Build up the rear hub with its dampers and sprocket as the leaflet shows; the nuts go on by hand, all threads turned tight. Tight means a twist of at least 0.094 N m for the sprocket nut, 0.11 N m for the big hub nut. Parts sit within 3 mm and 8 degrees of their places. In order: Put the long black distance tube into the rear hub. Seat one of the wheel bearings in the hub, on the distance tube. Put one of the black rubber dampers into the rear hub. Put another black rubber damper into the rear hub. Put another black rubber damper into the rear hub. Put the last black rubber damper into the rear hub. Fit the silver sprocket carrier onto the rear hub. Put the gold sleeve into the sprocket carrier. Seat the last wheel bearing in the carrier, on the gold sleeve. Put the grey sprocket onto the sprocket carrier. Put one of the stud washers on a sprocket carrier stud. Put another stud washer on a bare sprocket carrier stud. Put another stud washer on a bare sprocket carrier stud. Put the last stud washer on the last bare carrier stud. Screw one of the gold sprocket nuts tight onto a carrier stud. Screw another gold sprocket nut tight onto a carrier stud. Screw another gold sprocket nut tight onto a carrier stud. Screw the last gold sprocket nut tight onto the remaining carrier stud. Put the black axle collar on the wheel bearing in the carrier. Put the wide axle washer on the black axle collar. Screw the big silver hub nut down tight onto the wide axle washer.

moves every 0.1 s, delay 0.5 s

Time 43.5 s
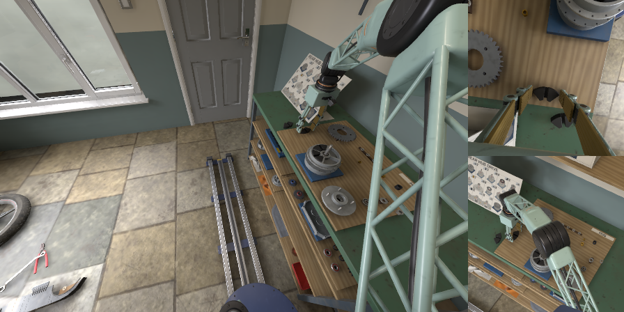C550 R607650431500600500403500477074e579511330

R500481498500499500500
R501470491500494500500
R503467483500487500500
R505470470499478501500
R506476460499470501500
R507480454499466500500
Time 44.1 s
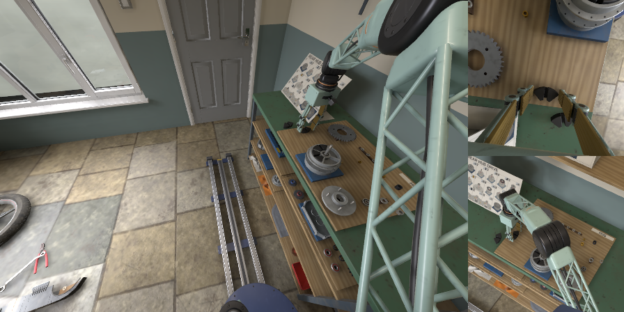C550 R607647430500600500403500477071e579510329

R507479452499465500500
R508479451497464500500
R508480451497464500500
R508480451497464500500
R508480451497464500500
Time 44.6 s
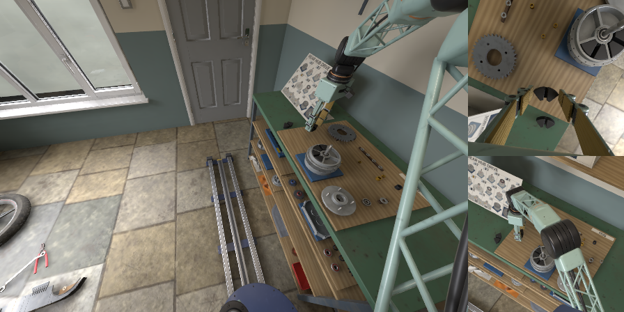C550 R609633416500600502418501443071e579495317

R507481453497465500500
R507484456497467500500
R505498465497474500500
R504512475497481500500
R503521487498489500500
